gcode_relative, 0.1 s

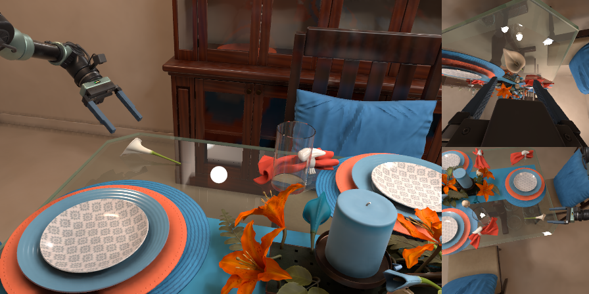R 395 -37 847, -33 -75 -57, 91 -41 0, 80. Camera -381 -446 1262, 85 16 -50, 20 -98 2

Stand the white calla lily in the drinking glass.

G91 G1 X-0.9 Y-1.1 Z-5.9
